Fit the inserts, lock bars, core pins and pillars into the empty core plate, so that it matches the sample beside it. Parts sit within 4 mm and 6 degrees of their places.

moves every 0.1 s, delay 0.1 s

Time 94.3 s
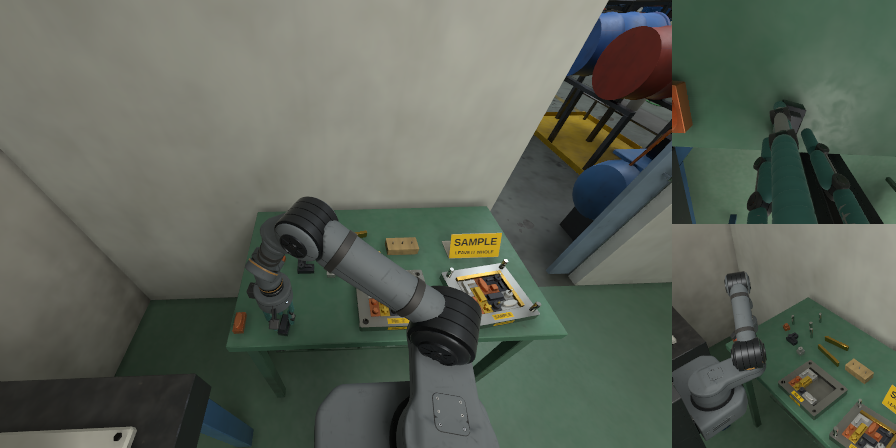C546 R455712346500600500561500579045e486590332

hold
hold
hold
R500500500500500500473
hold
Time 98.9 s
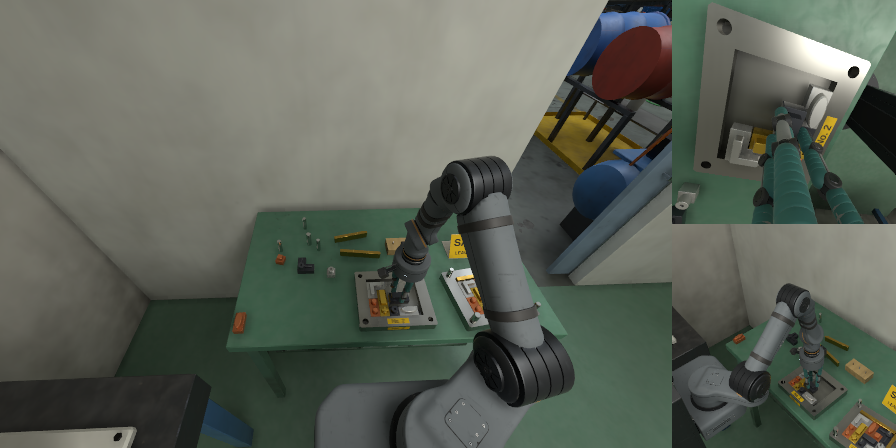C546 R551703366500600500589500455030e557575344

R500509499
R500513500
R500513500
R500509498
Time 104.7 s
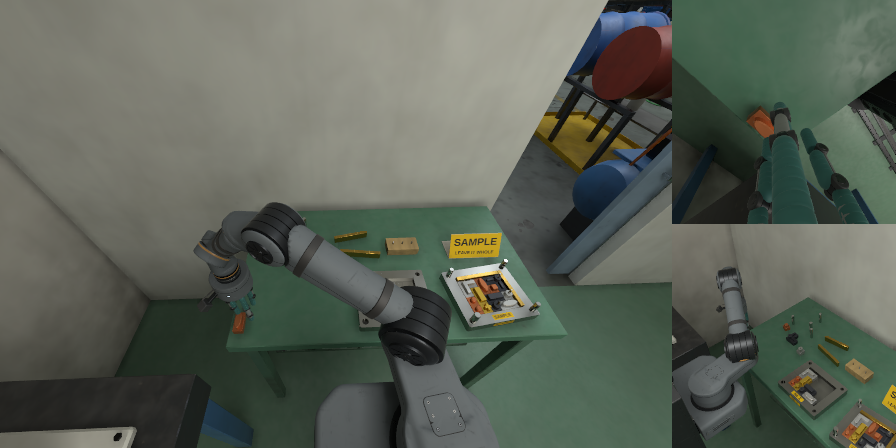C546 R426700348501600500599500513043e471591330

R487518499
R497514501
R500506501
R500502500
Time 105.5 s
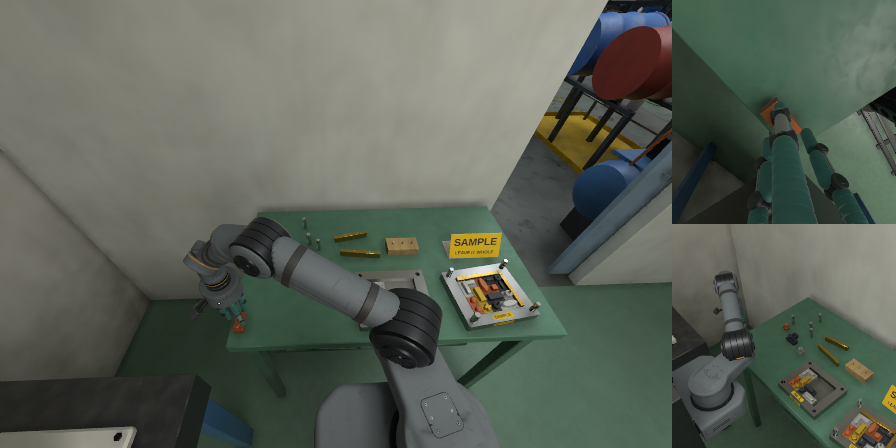C546 R420707348500600500599500515043e464599329

R498512500
R499513500
R500510500
R500506500
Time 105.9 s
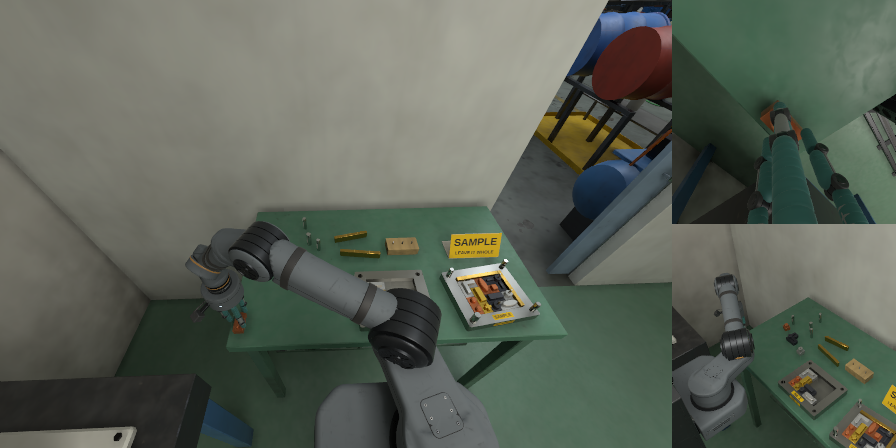C546 R419711348500600500599500515043e463602329

R500503500
hold
hold
hold
R500500500500500500473
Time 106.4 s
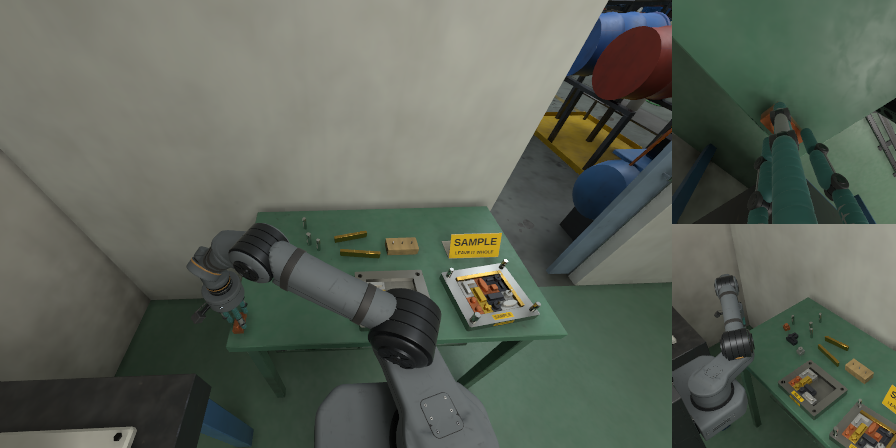C546 R419713348500600500599500515043e463603329

hold
hold
hold
hold
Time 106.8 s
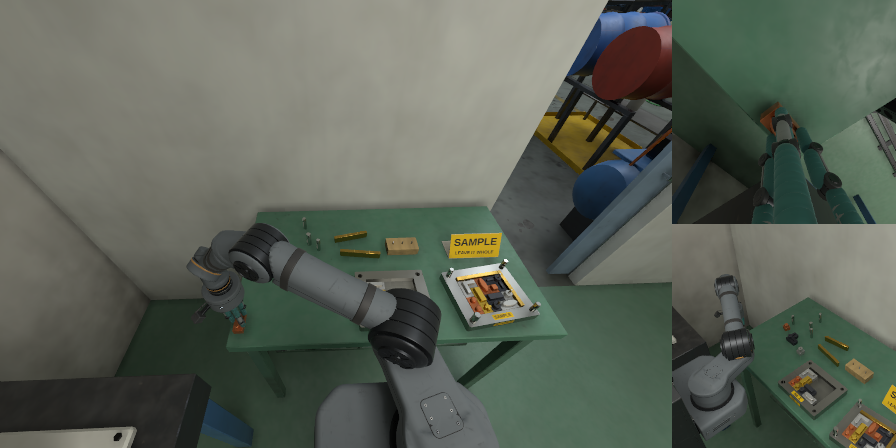C546 R419713348500600500599500515029e463603329

hold
hold
hold
hold
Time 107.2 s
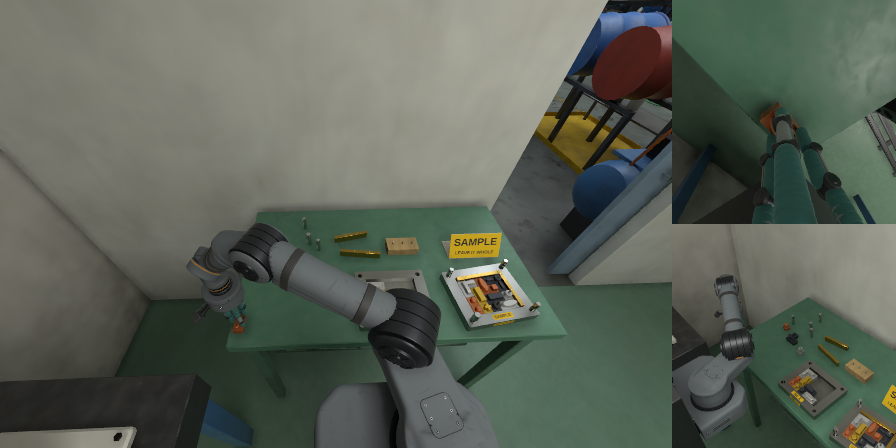C546 R419713348500600500599500515029e463603329

hold
R500495500
R501489500
R504479501e509488500
R512473502e515481501
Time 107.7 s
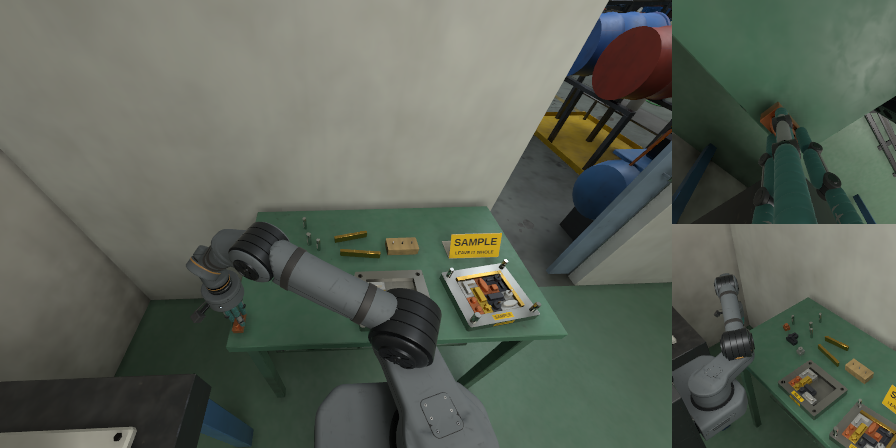C546 R419711348500600500599500515028e464601329

R529476507
R544485510
R551491511
R552493511
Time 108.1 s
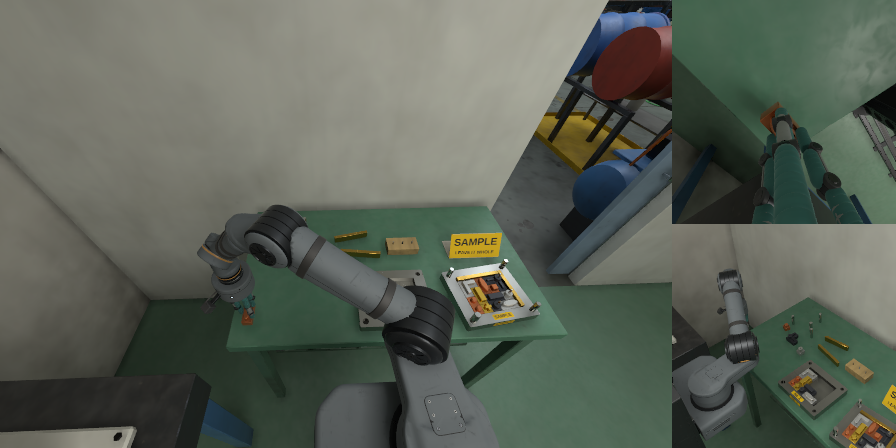C546 R431702351499600501599501515028e475591331

R552494511
R551494511
R552494511
R551493510
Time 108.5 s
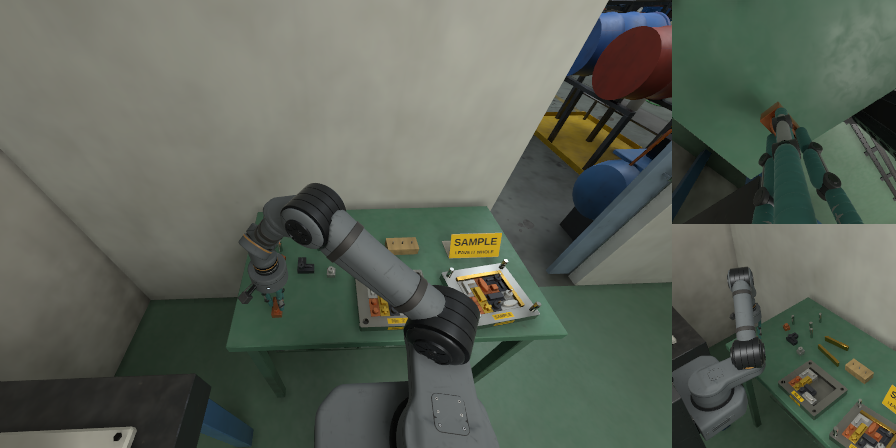C546 R454699356499600501599501515028e491583335

R551493511499501499500
R551494511
R551494511
R552494511
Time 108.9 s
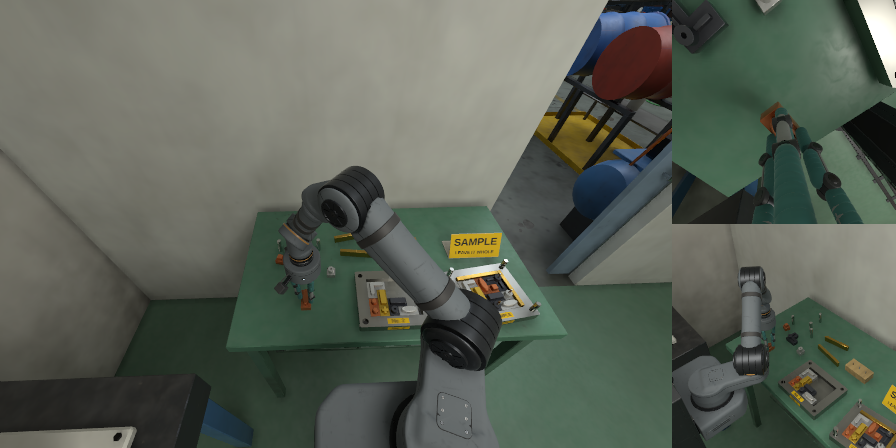C546 R477697361499600500599501515028e506577338

R551493511
R552494511
R551494511
R551494511
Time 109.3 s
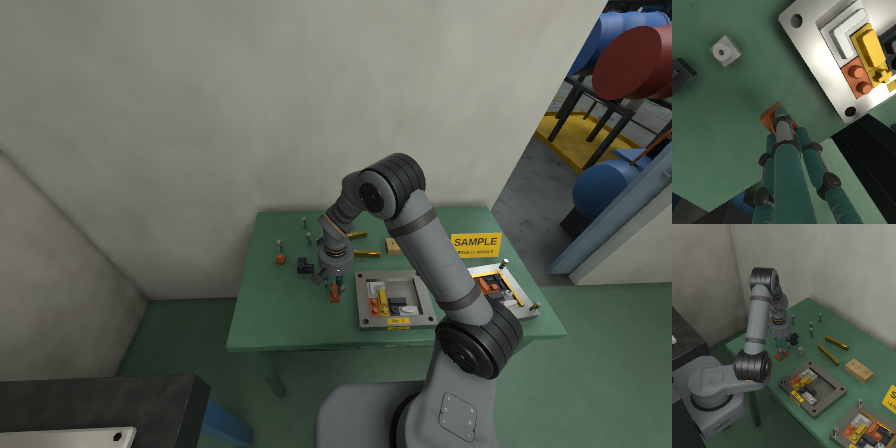C546 R500695367499600500599500515028e522572341

R551494511
R551494511
R550494511500501500500e537499501
R550495511
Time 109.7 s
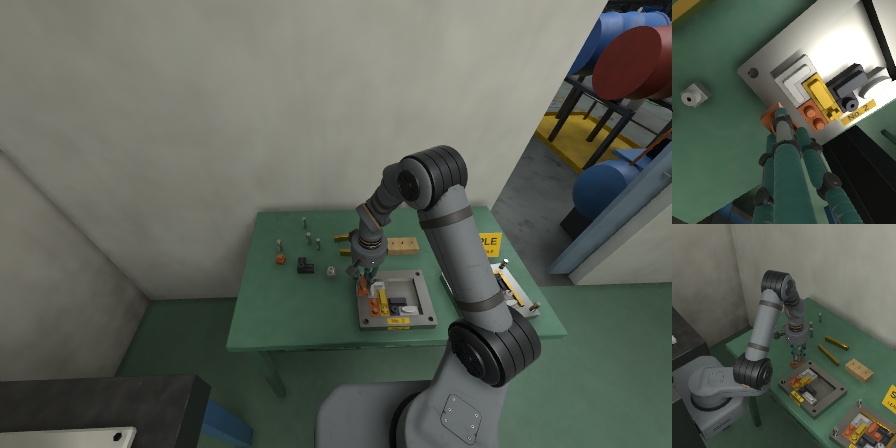C546 R523692372500600500599500515028e539570342

R550499511
R544505510
R526514506
R508520502
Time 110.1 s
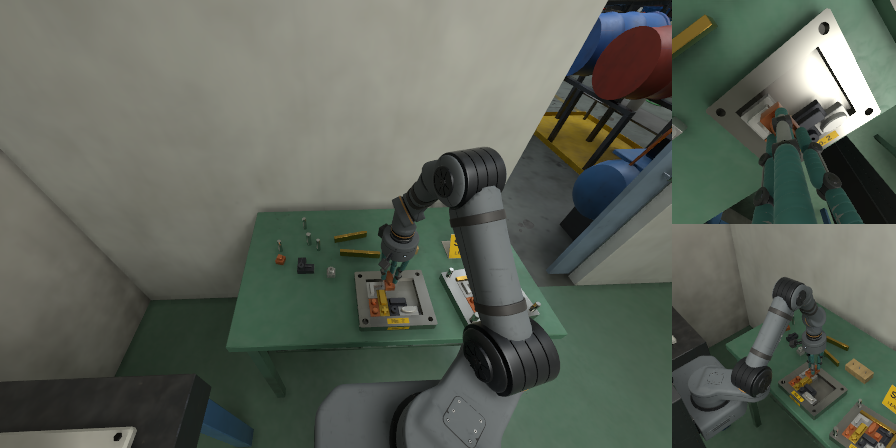C546 R544693377499600500599501514028e554571344

R499519499
R498514499
R500508500
R500503500
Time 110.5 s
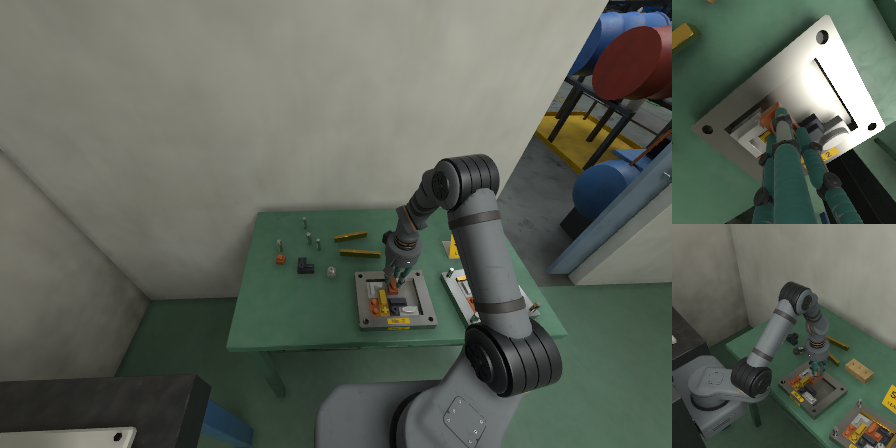C546 R547702377500600500599500514028e554577348

hold
R499499500
R500499500
hold
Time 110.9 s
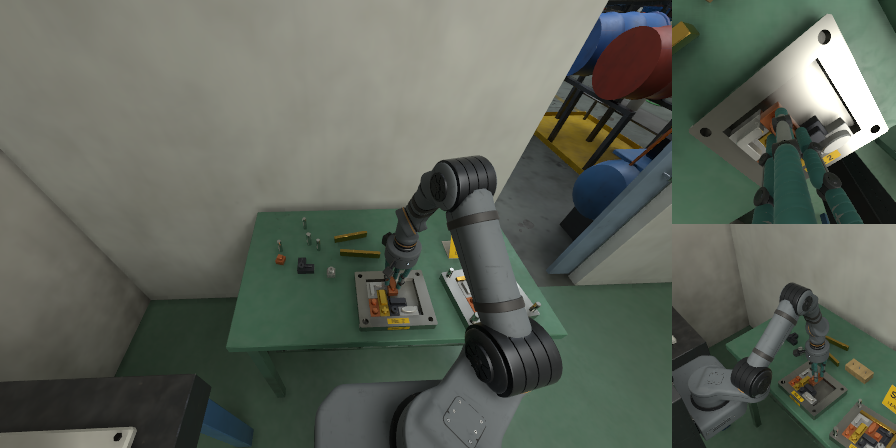C546 R546703378500600500599500514028e554578349

hold
hold
R500504499
R500509499
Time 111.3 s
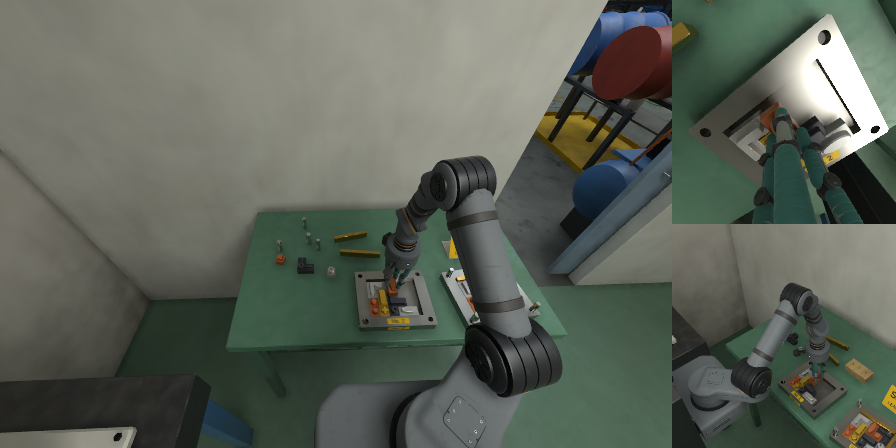C546 R547703377500600500599500514028e554578349

R500512500
R499513500
R498509499
R498503498
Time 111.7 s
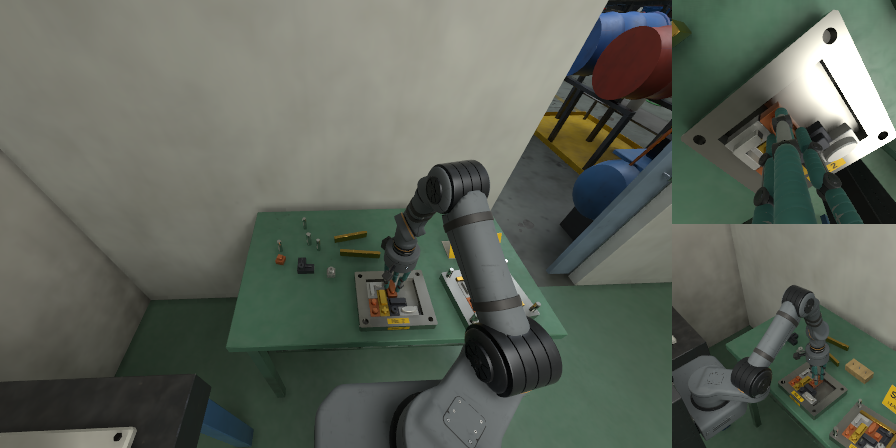C546 R546708377500600500599500514028e553582351

R498499497
R498499497
hold
hold
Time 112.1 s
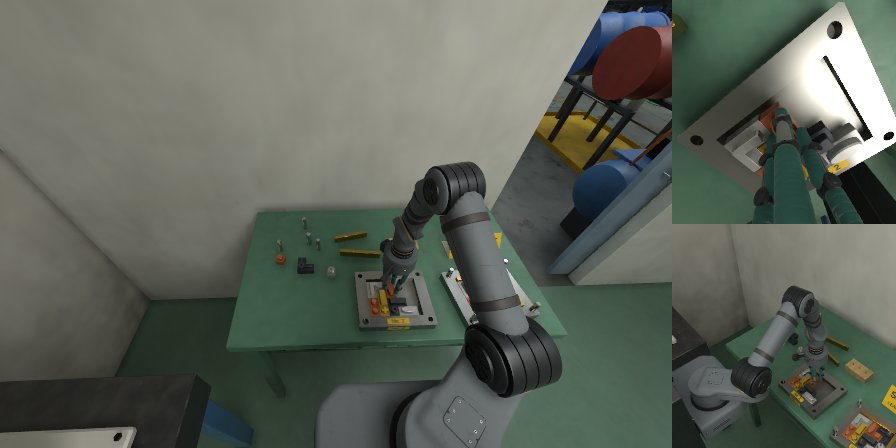C546 R545710377500600500599500514028e552582351

R500500500500500500510
R500500500500500500504
hold
hold
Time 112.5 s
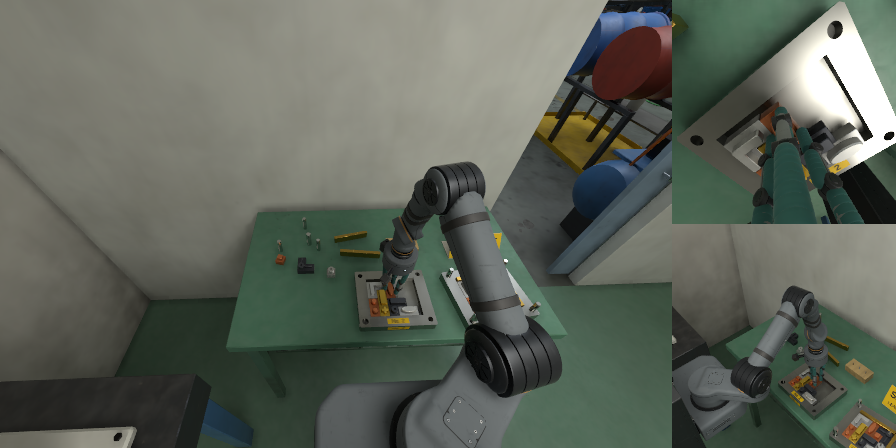C546 R545710377500600500599500514033e552582352

R500500500
R500496499
R500492499
R500489500
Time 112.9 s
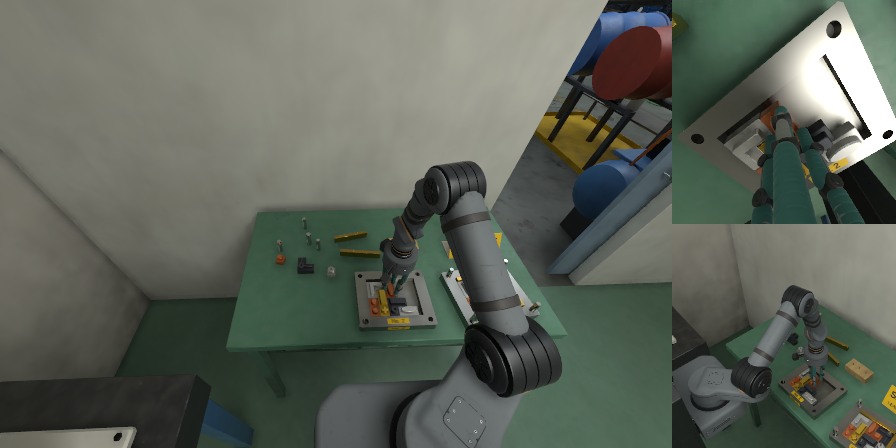C546 R545708376500600500599500514033e552582351

R500489500
R500493500
hold
hold
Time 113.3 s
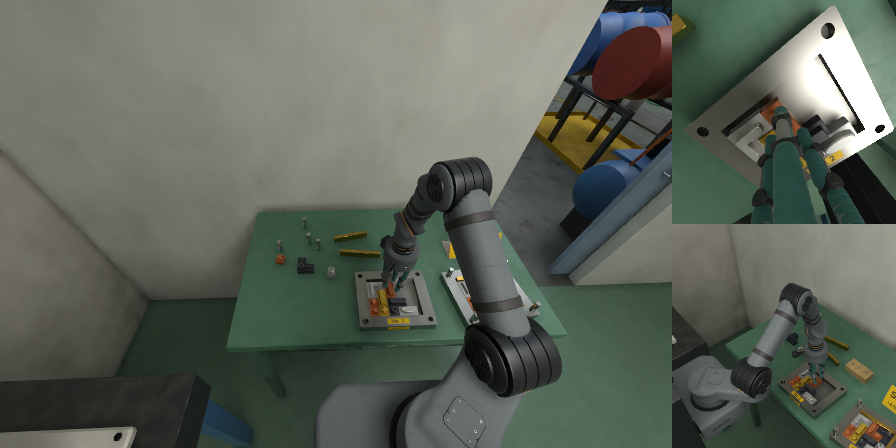C546 R545705376500600500599500514033e553579350

R497493501500500500507
R491486503
R477485507501499500500
R464489512501498501500
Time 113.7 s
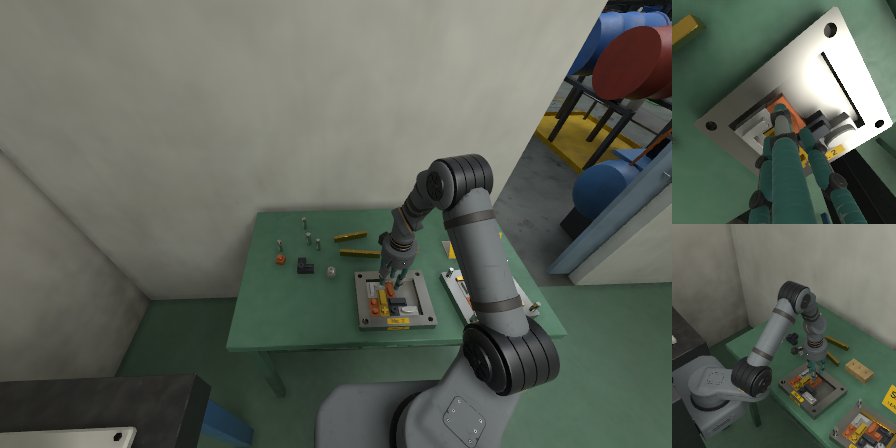C546 R542701378500600501599500514040e552577348

R455494516501497501500
R451498517501497501500
R449500517502498501500
R449500517502498501500
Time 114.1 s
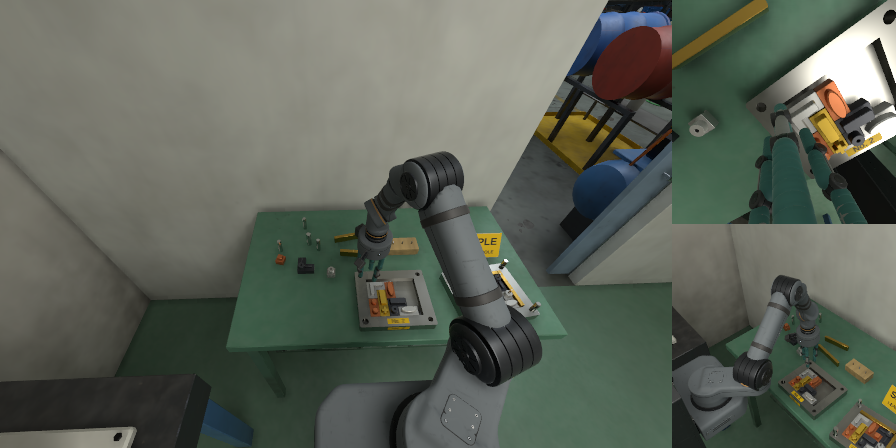C546 R522698384498600502598501518040e540577350

R450500517502497501500e470512504
R450500518502497501500
R449500517502497501500
R449501517502498501500
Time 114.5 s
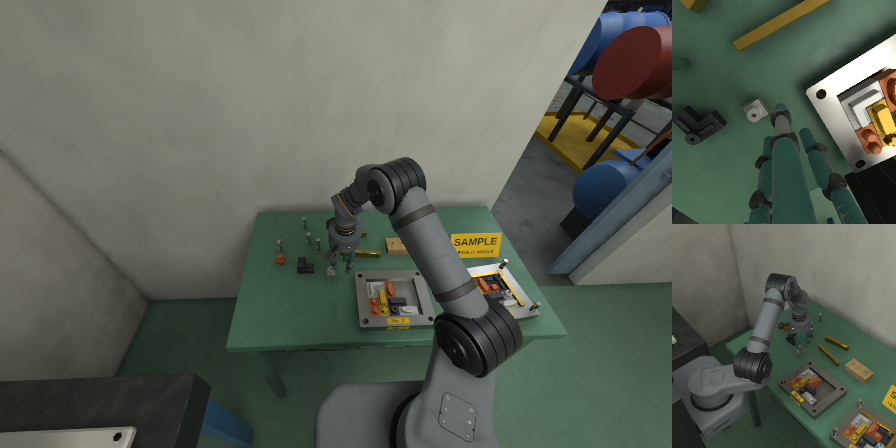C546 R500698391497600504598502522040e525582352

R450501517503498501500
R450500518503497502500
R450500518502497502500
R450501517502497501500
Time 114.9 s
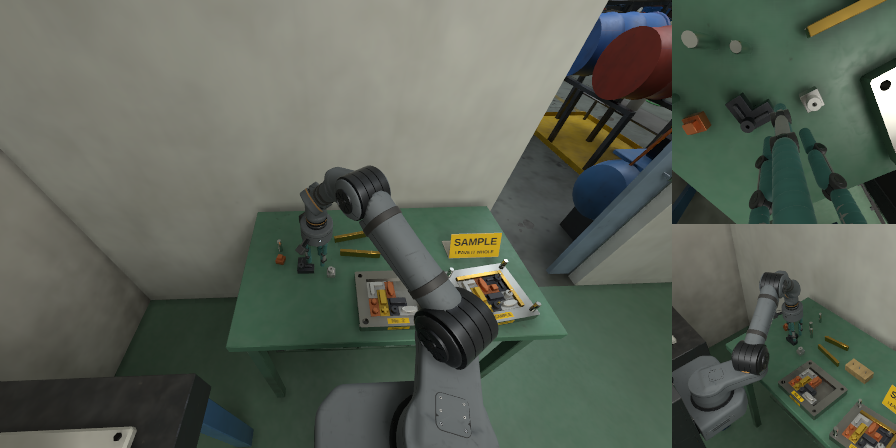C546 R477698399495600507597503526040e511588355

R449501517503497501500
R449501517503497501500
R452504517503498501500
R455509517503498501500
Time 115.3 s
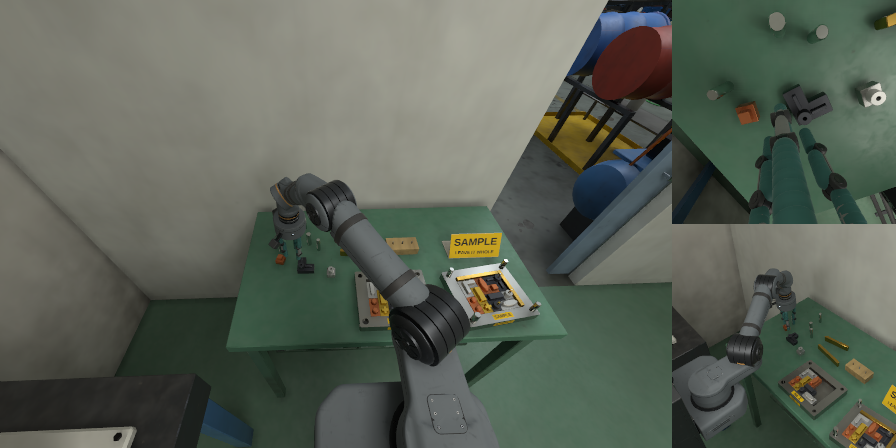C546 R455699406494599509595503530040e495599358

R468515512
R481517507502499501500
R493512505
R499506502
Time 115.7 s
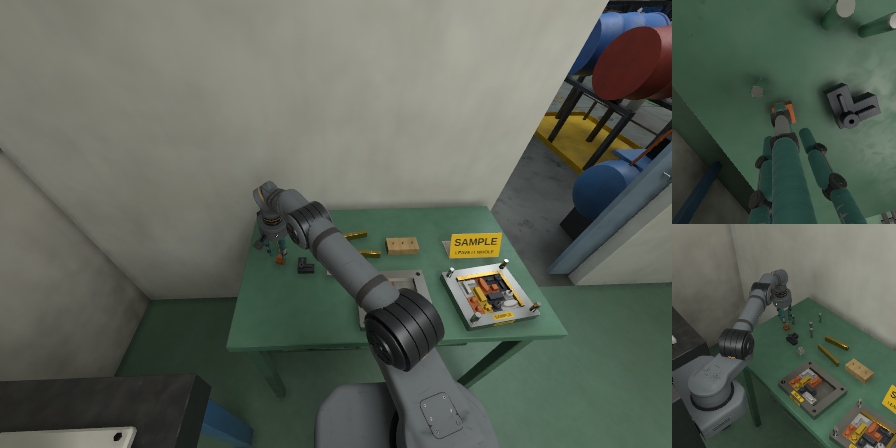C546 R443705410493599510595503532040e483614358

R500502501
hold
hold
hold
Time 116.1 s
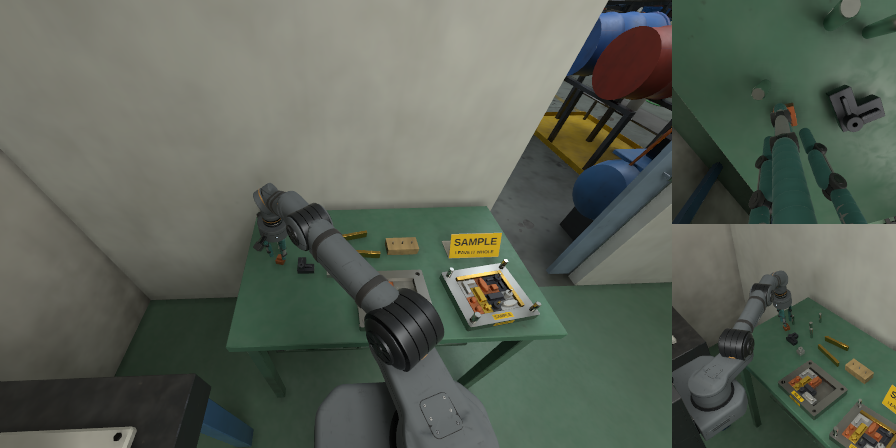C546 R443706410493599511595503532040e483615358

R500506500
R500512500
R500513500
R499509501
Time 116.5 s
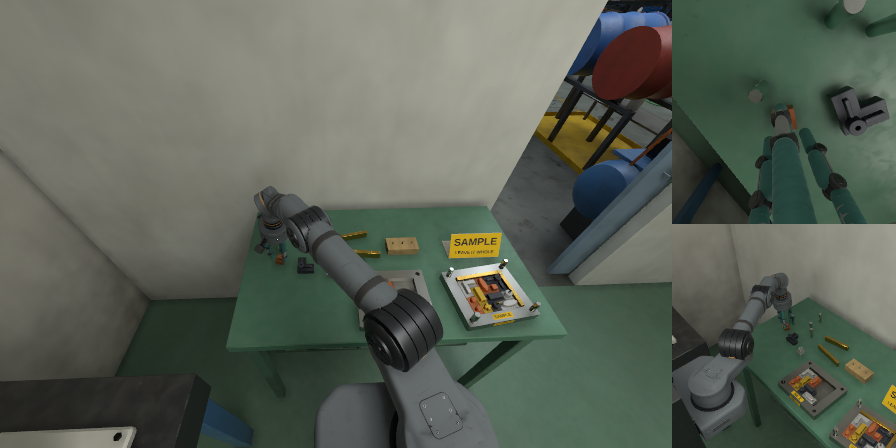C546 R443709410493599511595503532040e483617358

R500506500
R500503500
hold
hold
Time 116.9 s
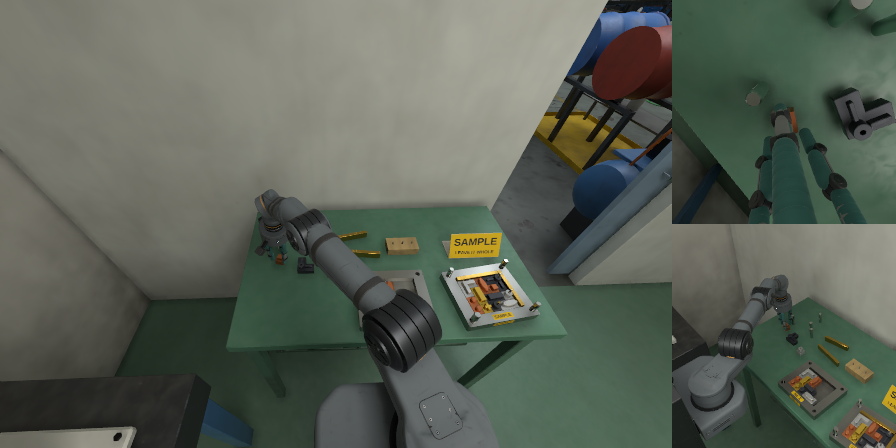C546 R442712410493599511595503532040e482620358

hold
R500500500500500500470
hold
hold
hold
